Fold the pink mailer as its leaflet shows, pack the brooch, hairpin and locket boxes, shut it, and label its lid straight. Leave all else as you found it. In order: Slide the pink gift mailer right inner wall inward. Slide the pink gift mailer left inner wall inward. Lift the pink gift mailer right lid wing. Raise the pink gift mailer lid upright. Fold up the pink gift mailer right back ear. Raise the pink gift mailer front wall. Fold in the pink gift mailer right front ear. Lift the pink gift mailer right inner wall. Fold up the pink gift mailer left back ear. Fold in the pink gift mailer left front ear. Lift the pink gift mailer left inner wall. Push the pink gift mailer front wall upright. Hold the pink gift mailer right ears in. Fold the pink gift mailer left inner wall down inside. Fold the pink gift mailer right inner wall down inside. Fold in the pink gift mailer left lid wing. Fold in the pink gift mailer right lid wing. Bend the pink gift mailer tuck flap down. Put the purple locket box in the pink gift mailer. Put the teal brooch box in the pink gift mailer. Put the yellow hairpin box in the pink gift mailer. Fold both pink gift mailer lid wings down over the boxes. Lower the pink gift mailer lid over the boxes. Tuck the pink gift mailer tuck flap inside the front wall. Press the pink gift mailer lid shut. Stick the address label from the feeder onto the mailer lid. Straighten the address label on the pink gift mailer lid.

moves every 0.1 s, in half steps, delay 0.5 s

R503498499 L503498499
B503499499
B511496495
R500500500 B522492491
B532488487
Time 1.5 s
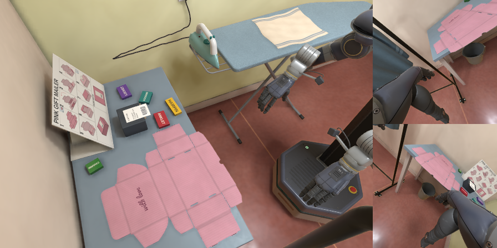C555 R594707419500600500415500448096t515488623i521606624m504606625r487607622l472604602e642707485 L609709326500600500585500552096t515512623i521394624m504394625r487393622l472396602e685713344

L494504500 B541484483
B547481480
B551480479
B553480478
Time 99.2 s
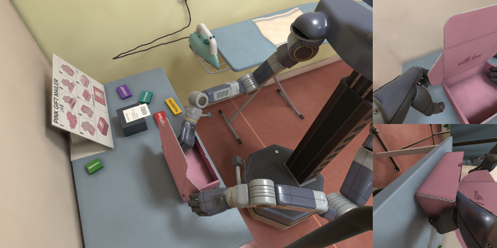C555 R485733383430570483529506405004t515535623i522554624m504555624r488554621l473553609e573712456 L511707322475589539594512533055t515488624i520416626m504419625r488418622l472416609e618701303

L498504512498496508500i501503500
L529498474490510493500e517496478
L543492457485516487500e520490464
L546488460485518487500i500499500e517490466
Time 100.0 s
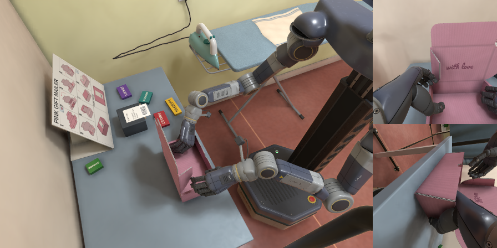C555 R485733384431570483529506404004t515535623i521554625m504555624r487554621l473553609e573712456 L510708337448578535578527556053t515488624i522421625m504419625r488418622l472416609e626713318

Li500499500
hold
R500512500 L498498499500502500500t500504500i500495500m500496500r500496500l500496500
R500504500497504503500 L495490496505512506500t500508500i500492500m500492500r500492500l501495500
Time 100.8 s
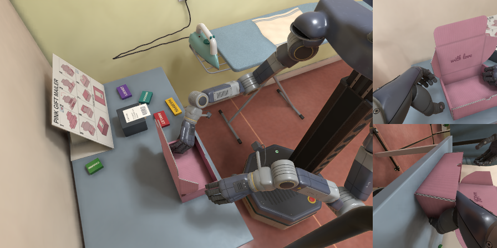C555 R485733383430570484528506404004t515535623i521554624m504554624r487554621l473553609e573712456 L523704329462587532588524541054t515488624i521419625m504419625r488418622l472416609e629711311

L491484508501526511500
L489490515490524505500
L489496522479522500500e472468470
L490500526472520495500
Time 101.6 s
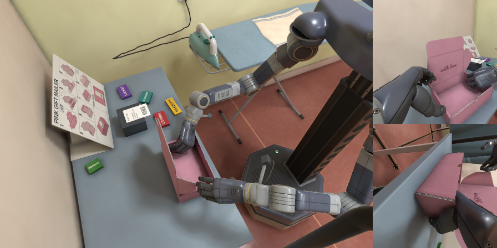C555 R485733383429569485526506404004t515535623i522554625m504554624r487554621l473553608e574712456 L518697330464580549593536508070t515496624i521411625m504411625r488410622l473411609e629707305

Rt501527488i500487495m500493497 L491508529474520496500
Rt502530485i499485493m500492496r501494497 L492510527472520495500
L492510525472520495500
Rt502530486 L492512525472522495500
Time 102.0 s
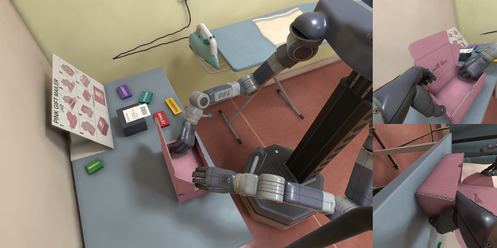C555 R485733383429569485526506404004t515535623i520554625m504554625r487554621l473552608e574712456 L515699336475590535594532485070t515496624i521411625m504411625r488410622l473411609e621699300

L492518525475522494500
L481538526478522491500
L471560525481524488500
L468580521484524484500e454480534
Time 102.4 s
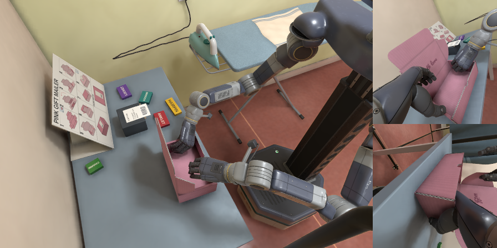C555 R485733383429569485526506404004t515535623i521554625m503554625r488554621l473552608e574712456 L513701341483597519591523465070t515496624i521411625m504411625r488410622l473411609e613692298

R502498501t501523491i499489495m501494497r501496498l499500500 L472590516488520486500e459486537
R502492501t500508497i500496498m500498499r500499499l499500500 L482594509492512491500
R502486501499500502500t500499500i500501500m500501500r500501500l500501500 L495590503
R502486501t500498500i500502500m500502500r500502500l500502500 L502562501
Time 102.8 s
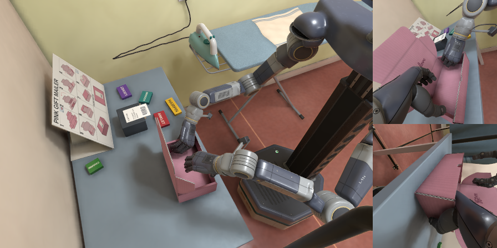C555 R485733383429569485526506404004t515535623i521554625m503554624r488554621l473552608e574712456 L510708346491600503584509446070t515496624i521411625m504411625r488410622l473411609e604686300

Rt500498500i500504500m500503500r500503500l500503500 L503532499
Rt500497499i500505500m500504500r500504500l500504500 L503520499
R503496499499500497500t500496500i500507500m500507500r500507500l500508500 L504524499
R504486501498502485500t500488501i500514501m500514501r500513500l499516501
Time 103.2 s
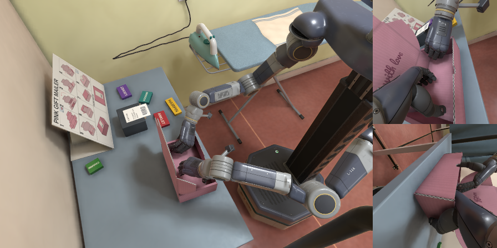C555 R485732383429569485526506404006t515534623i522554624m503555625r488554621l473553609e574712456 L505729349500600495577497436070t515496624i521411625m504411625r488410622l473411609e596684308

R506472502499502470500t500487501i500516501m501514501r500516501l499516501 Li500498501
R506464502499502464500t500491501m501512501l500513501 Lm500500501
R505462504499502464500m501506500r500507500l500508500
R507464504498502466500r500503500 Li500497500
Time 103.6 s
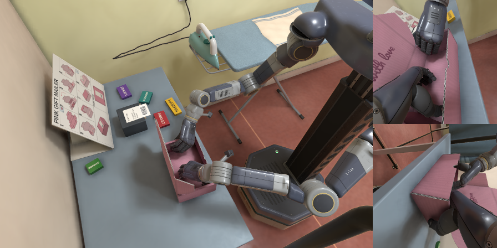C555 R485731384429569485526505404014t515530623i521559624m503559625r488558621l473557609e573712456 L504734349498600496577499436069t515496624i521412625m504411625r488410622l473411609e597687310

R508464502498502466500 Li500496500
R508464502499502464500
R507464504499502464500
R507466504498502466500 Li500495500
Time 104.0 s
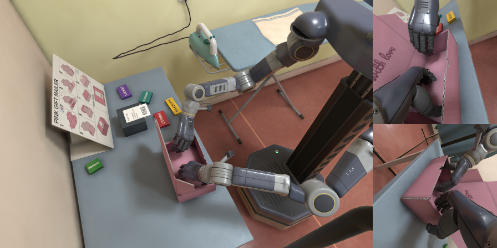C555 R487724384448584485524498403043t515517624i521576625m504575626r488575622l472576610e564705456 L504734349497600497577501436069t515496624i521413625m504411625r488410622l473411609e598688310

R505468504498502468500
R502480501498502479500
Li501494500
Lm500499500
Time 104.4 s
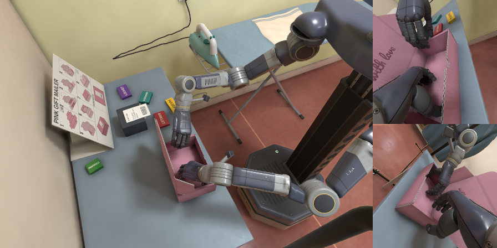C555 R490716385472595485521491403044t515517625i521576625m504576626r488577622l472578610e555698454 L504734349497600497577501436069t515496624i521413625m504411625r488410622l473411609e598688310

hold
Li500493500m499500500
hold
R501500503
